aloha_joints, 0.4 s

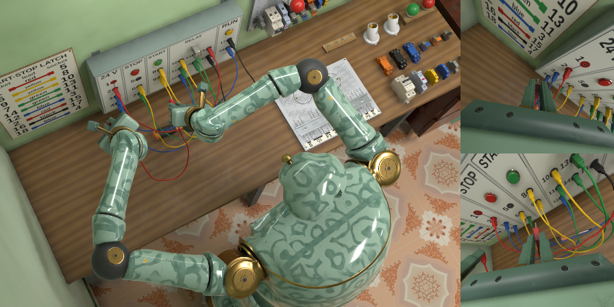R joints 128 -3 -107 89 -134 86 -82, 577 81 1047, 70 2 -71, -29 -90 -32, 11. L joints 131 52 -117 104 -123 61 -116, 638 261 1046, 67 -9 -73, 21 -92 32, 11. Torso joints 254. Base. Camera 17 493 2606, 21 -27 -94, -60 -79 10
[2.288, 0.908, -2.043, 1.823, -2.144, 1.067, -2.030, 0.10, 2.229, -0.046, -1.874, 1.552, -2.342, 1.509, -1.437, 0.10, 0.254, 0.000, 0.000, 0.000]

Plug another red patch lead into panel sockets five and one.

[2.204, 0.824, -1.910, 1.622, -1.819, 0.895, -2.414, 0.00, 2.092, -0.087, -1.844, 1.260, -2.333, 1.249, -1.612, 0.00, 0.254, 0.000, 0.000, 0.000]
